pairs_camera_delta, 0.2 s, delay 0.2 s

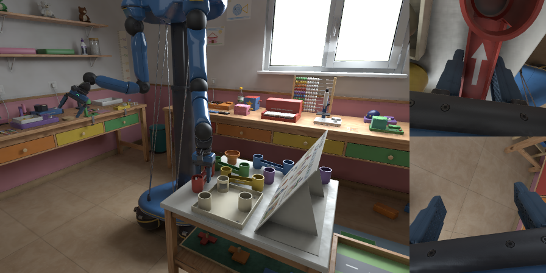R -788 -148 1364, -51 86 -7, -83 -51 -22, 94. L -5 190 1069, 0 95 31, -94 -11 33, 38. Base. Camera 543, 0 -95 -32

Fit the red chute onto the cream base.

R: position x=+0 y=+0 z=+0 | L: position x=+1 y=-24 z=-12 rotation rx=+0.5 ry=+3.2 rz=+1.1 grip=-10 | base forward=+0 left=+0 turn_left=+0.0
